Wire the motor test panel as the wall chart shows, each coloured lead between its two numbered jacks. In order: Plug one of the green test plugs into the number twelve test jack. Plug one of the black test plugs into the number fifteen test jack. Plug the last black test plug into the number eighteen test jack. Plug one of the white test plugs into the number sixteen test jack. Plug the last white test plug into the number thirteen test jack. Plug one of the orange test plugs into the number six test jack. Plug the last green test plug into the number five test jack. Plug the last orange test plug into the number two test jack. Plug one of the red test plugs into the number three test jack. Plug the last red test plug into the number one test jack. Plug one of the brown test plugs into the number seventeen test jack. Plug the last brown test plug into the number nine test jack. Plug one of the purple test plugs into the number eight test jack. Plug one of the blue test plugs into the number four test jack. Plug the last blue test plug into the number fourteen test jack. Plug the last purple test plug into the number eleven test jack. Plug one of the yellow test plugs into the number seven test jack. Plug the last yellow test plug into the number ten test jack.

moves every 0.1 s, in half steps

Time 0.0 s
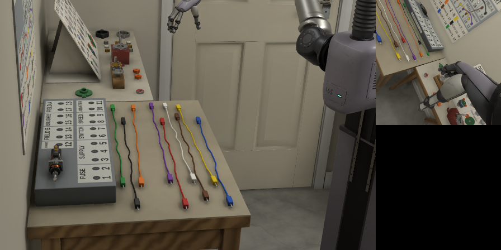C525 R505651760500600500415500448081t513490603i518589604m503590605r489590602e598607773

R500498498
R500494498
R500480498e498484500
R502462498e500466500
R502442498e500450500
R502432498e500442500
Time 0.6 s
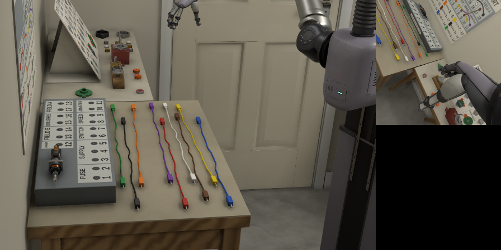C525 R505647760500600500415500448081t513490603i518589604m503590605r489590602e598603773

R500432498e498440500
R500434498e498440500
R500440496e498440500
R500450496e498442502
R502466496e500456502
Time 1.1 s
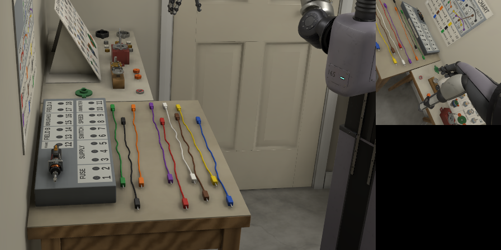C525 R505635760500600500415500448081t513490603i518589604m503590605r489590602e598591772

hold
hold
hold
hold
hold
R500498498 B506498508
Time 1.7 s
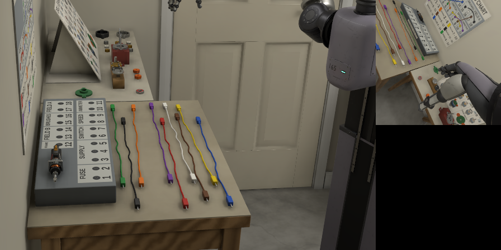C525 R506633760500600500415500448081t513490603i518589604m503590605r489590602e598588773

B518495523
B533491542
B544489556
B551487565
B554487568
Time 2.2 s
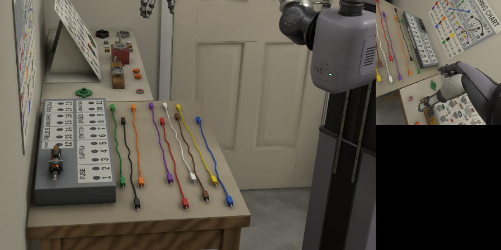C525 R479633733500600500423500436081t513490603i518589604m503590605r489590602e569588759

B552487566
B545489558
B534491545
B520495527
hold
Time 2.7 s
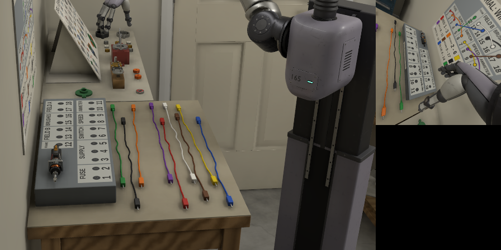C525 R454633694501600500436501423081t513490603i518589604m503590605r489590602e539588738

hold
hold
hold
hold
hold
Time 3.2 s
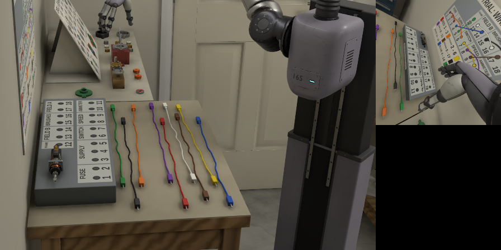C525 R455633696500600500436500423081t513490603i518589604m503590605r489590602e539588738

hold
hold
hold
hold
hold
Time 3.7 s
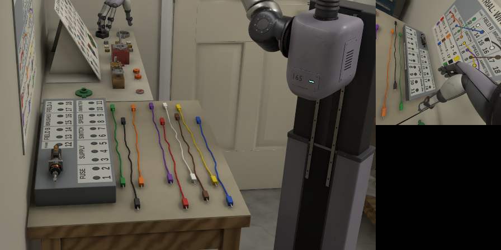C525 R455633695500600500436500423081t513490603i518589604m503590605r489590602e539588738

hold
Ri501500500r500487501
Ri502500500m501500500r500463494
Rm502500500r502447471
Rr502458456
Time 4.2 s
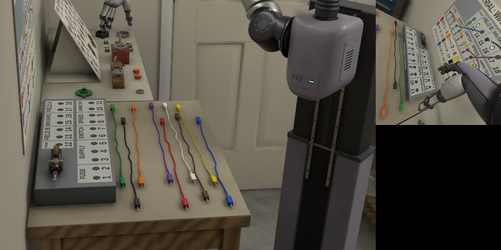C525 R455633695500600500436500423081t513490603i520589604m505590605r490543587e539588738

Rr502482463
Rr501496482
Rr500499494
Rr500499496
Re495516511
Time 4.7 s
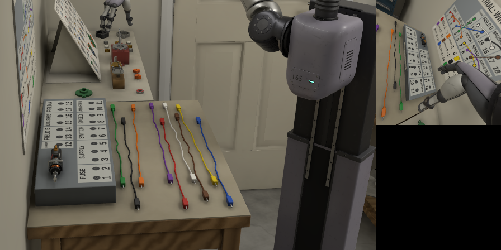C525 R455633695500600500436500423081t513489603i520589604m505590605r491533557e539588738

Rr500501498e490536521
Re485556532
Re482568534
Re480572532
Re475576527
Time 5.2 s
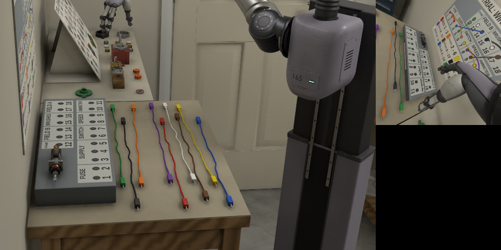C525 R455633696500600500437500423081t513489603i520589604m505590605r491534556e536597743

Re474576523
Re472576517
R502500498e469578512
Re468574506
Re470572501
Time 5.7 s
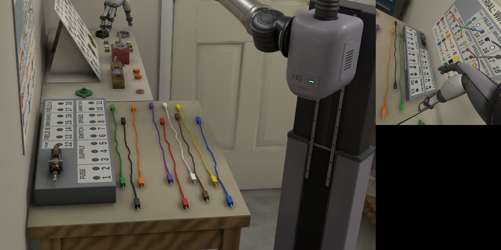C525 R455633696500600500437500423081t513489603i520589604m505590605r491534556e531612747

Re472564497
Re471560493
Re473558491
Re470552487
Re472552487
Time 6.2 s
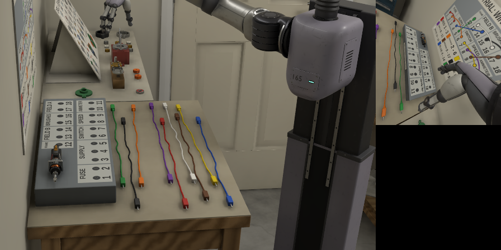C525 R455633696500600500437500423081t513489603i520589604m505590605r491534556e526623746

Re472546485
hold
hold
hold
hold
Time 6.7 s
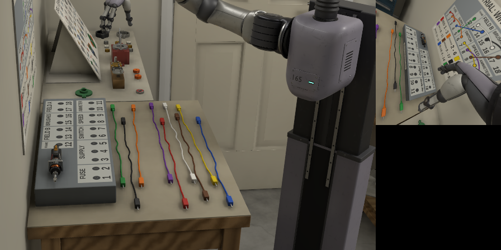C525 R455633695500600500437500423081t513489603i520589604m505590605r491534556e523629744

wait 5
R500506496504496500500t500502501i500496501m500498500
R500514496510490499500t500511501i500486501m500489500
R500528496518478500500t500511501i500486501m500488500
R500542498526466499500t500513500i500489500m500488500
R502556498530454501500t500511500i500490500m500488500
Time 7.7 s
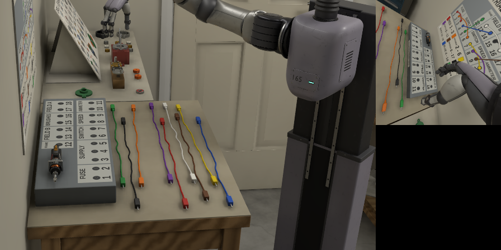C525 R455636695500600507443506418063t513501604i520575606m505578605r491534556e522629743

R502564500530444501500t500513500i500489500m500488500
R502568502526436501500t500514500i500489500m500488500
R500568502518432500500t500512500i500489500m500488500
R500566502512430497500t500509500i500494500m500495500
R500564502507428493500t500503500i500495500m500495500
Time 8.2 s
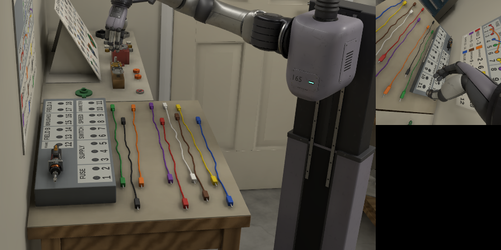C525 R455649696494597522480520404029t513518605i520559606m505561605r491534556e520629741

R500560504503428492500t500503500m500496500
R499554508501428490500t500506499i500495499m500495499r500500499
R498546514498428486500t500502500i500499500m500498500
R494536521498428484500i500501500
R491524529498428482500
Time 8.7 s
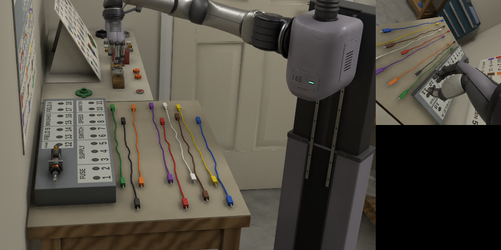C525 R454659699491598519527521406021t513523604i520556605m505557605r491534555e515629737

R488514536498430480500r500500501e454494445
R490508533500440482500e458492448
R493506525500454486500e465492456
R496504519501464490500e473490461
R497506512501470490500e476492464
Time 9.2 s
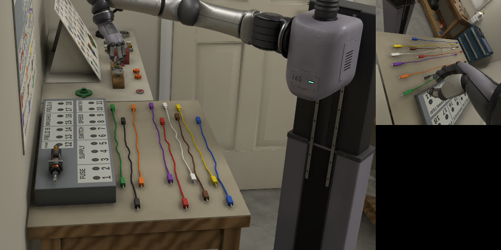C525 R452662704496599516561515423023t513522605i520557606m505557605r491534556e508628728

R497506510501472490500
R496510515501466488500
R494518519502454486500
R496528519504442481500e461434408
R496538519506432479500e457448382
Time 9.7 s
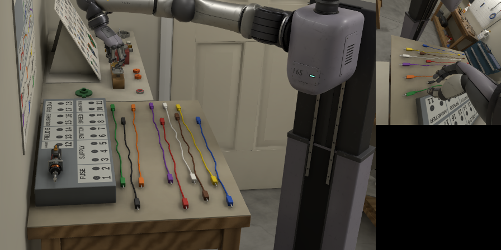C525 R452665706501599515578509438023t513522605i520557606m505557605r491534556e504623721

R493538523508424479500e454464358
R490526533510418481500e457472350
R486518540510414485500e462488361
R484520538511410489500
R485534524509416489500
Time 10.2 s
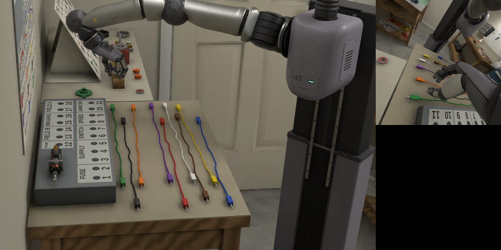C525 R451675709507598520598498479023t513522605i520557606m505557605r491534556e497621700

R493556513507430489500
R499574508503450490500
R503582506501466494500e494546487
R502576504502480498500
R504562502
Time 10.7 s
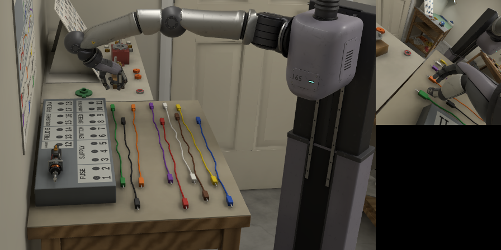C525 R450688710504597525599492512023t513522605i520557606m505557605r491534556e496628693

R504542502
hold
hold
hold
hold
hold
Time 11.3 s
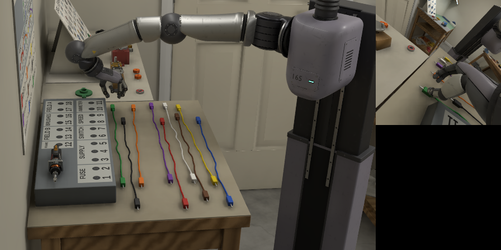C525 R450693711504597525599493514023t513522605i520557606m505557605r491534556e496632692

hold
hold
R506496499
R506494499
hold
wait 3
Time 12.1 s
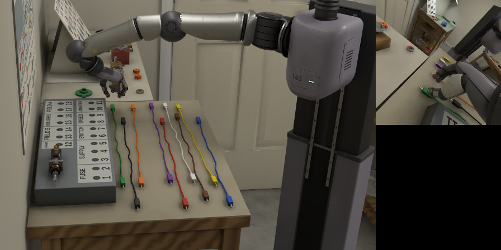C525 R450693711504597525599493514023t513522605i520557606m505557605r491534556e496630693

R504510500500498500500
R502524500
R502538498500494500500
R502546498
R502542498
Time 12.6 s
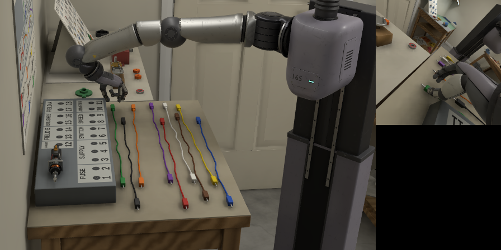C525 R450698711503597525598492516023t513522605i520557606m505557605r491534556e496635691

R504532502
R508518503
R521508504e495452527
R529502505e495426541
R532500502498498500500
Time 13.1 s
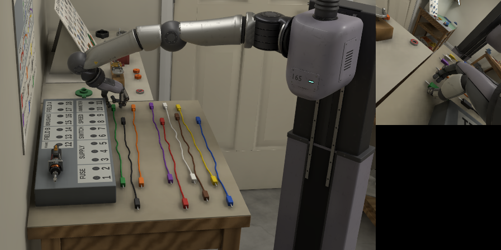C525 R452702711503597526598492516023t513522605i520557606m505557605r491534556e496635693

R530498501
R528498501
hold
hold
R506498499
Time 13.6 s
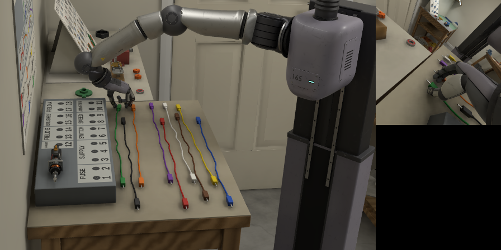C525 R456702712503597525598493518023t513522605i520557606m505557605r491534556e496627699

hold
hold
R498498496500504500500
R495498492500512500500
R494500487500522502500
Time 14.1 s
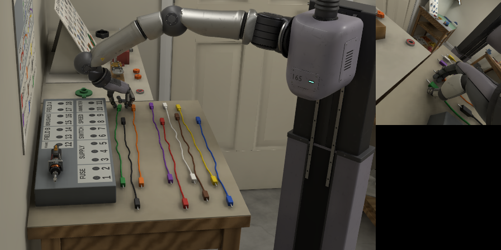C525 R455702711504597525598492516023t513522605i520557606m505557605r491534556e496628698

R496500482500532504500
R500504482500532504500
R501504488500526504500
R503504492
hold
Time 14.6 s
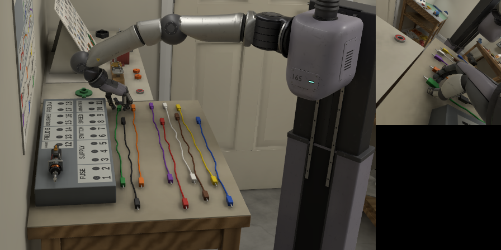C525 R455703709506597524600494498023t513522605i520557606m505557605r491534556e496634696

hold
hold
hold
R502500498t499505500i500494500m500495500
R502498498
R502498500500500500500t499505500i500494500m500495500
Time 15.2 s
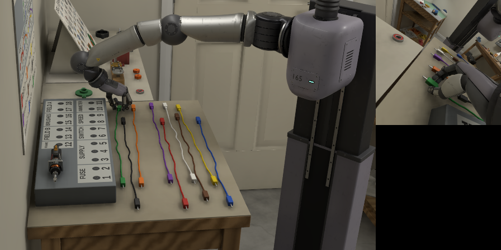C525 R455703708506597524600495497015t513525605i520552606m505553605r491534556e496634696

R502498500t500505500i500494500m500495500
Rt500505500i500494500m500495500
R502496500t500501500i500497500m500495500
R504484500t500504499i500496499m500498499
R506464501t501512496i499494498m500496498r500500498
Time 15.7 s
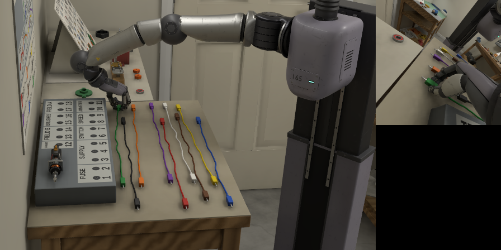C525 R455702708506597524600494497010t512527605i520549606m506550606r491534556e496633696

R508430499502496500500t502521492i498491496m499493496
R512402497504492502500t503522491i498490495m499492495r500500497
R510390485510478503500i498489496m499490496
R509394473521462504500i498488496r500500498
R503408457529442505500t503520492m500490496r500500498
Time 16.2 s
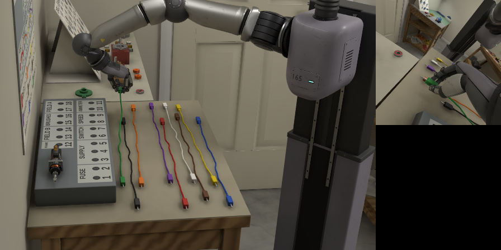C525 R456685707501595530599496509008t512529604i521549606m505550606r491534552e498618703

R500424446537428504500r500500498
R497436440541418503500
R495444436544414501500r500500498e512432424
R493446436546412497500e515438418
R495448436546412495500e518442413
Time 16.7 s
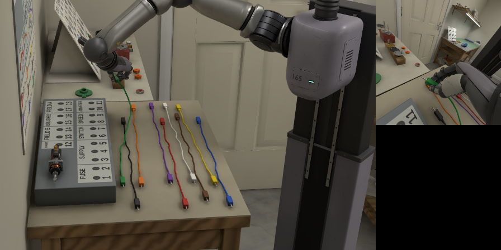C525 R454673696478584550581487557008t512529604i521548606m506550606r492534550e500605693

R495452436547412491500r500501498
R495458436547414489500
R493468434549414486500
R492478430551416484500
R492488426554418482500t504521492m498490495r500501499
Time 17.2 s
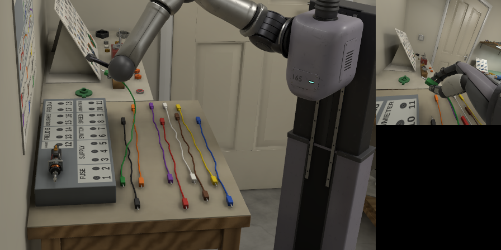C525 R451666684454570555538459583008t512529604i521548606m506550606r491535548e504597678

R491496424556420480500
R491500424558422477500
R490500425560424477500
R490500427562426477500
R490500427564428477500
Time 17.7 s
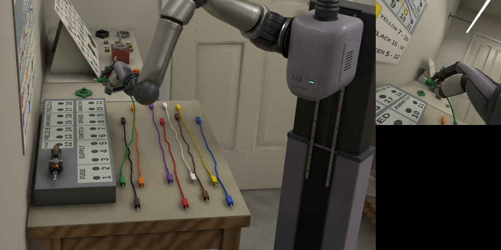C525 R448665670436557551489427568008t513529605i521548606m505549605r491536547e508597663

R490500427566430476500
R490500427568432476500
R490500429572436476500
R490502429574438476500
R490500429576440477500
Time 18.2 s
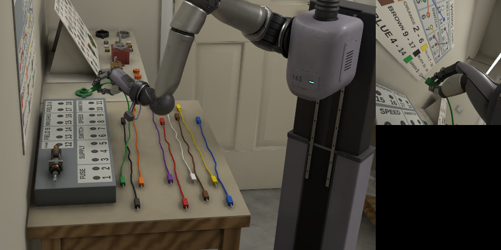C525 R445665656423546544457411517008t513529605i521548606m505549605r491536547e514598651

R490500429578440479500
R490500429578442481500
R490500429580444481500
R490500429583446483500
R490500429585446484500
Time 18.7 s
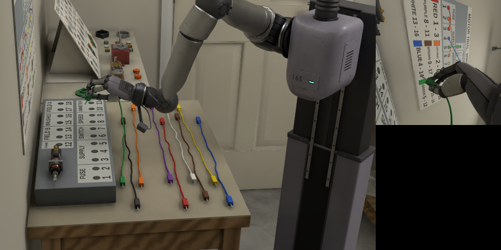C525 R443666642413536535451425455008t513529605i521548606m505549605r491536547e521599643

R490500429587448488500t503521492i497488495
R490500429587448490500e532494476
R490500431588450492500e526494481
R486502431586452492500
R473512437578458495500
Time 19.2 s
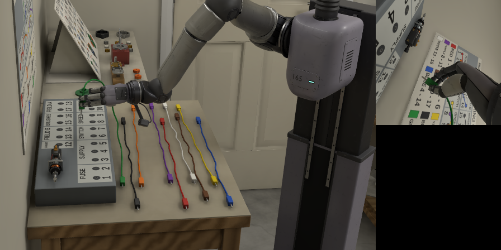C525 R440666628406525522471468410008t513528605i521548606m505549605r491536547e527598638

R459526442566464497500
R443548454548474497500
R434564467530484499500
R441568480
R456558489506496499500
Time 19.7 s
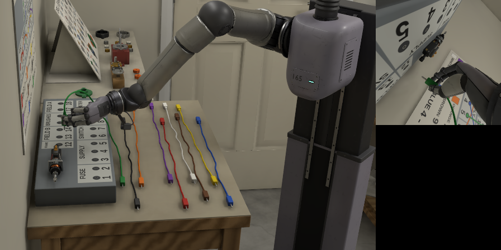C525 R429676620403521514484494401008t513528605i521548606m505549605r491536547e523607636

R475538495
hold
hold
R502500500
hold
hold
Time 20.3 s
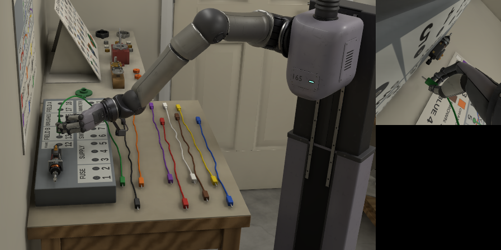C525 R426680620403522514485494401008t513528605i521548606m505549605r491536547e520613637

R502506500
R500514500500500498500
R500522502
R498526502500500496500
R500524502
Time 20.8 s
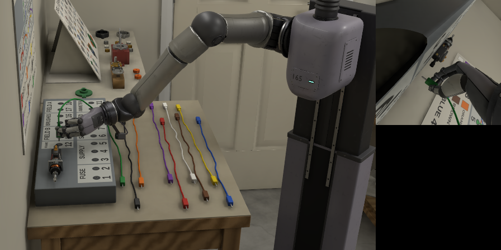C525 R426683620404523514485494401008t513528605i520548606m505549605r491536547e519615637

R500520500
R502514500
R502510500
Rt502521492i497487495m500492496
hold
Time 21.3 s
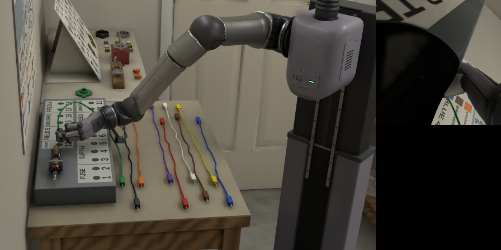C525 R426686620404524514485494401008t512528605i520548606m505549605r491536547e518617637

hold
hold
hold
R502500502
hold
hold
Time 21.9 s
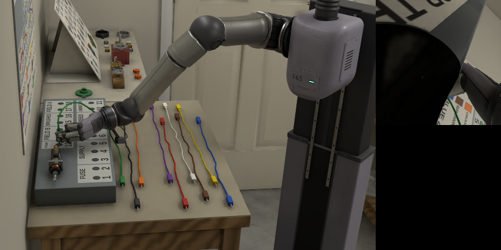C525 R426686620404524514485494401008t512528605i520548606m505549605r491536547e518617637

R502506504490500499500t505531485i496482491m499486493
R500510504481500496500t508541474i495476487m499481489
R500516504479500494500t508542473i495476486m500480488
R500520504483500496500m501480488
R502524504487500495500
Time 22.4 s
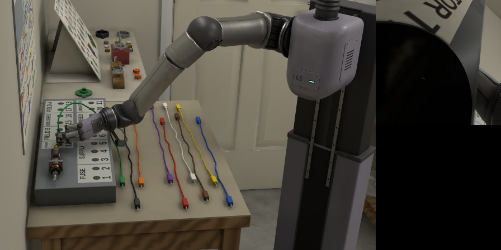C525 R426688620404526511485486402006t511529604i519547605m504549605r491536547e516619639

R501528506489500495500m499480488
R501530508491500495500
R501526508
R501516506500500496500
R500508504506500497500t510541473i496478488
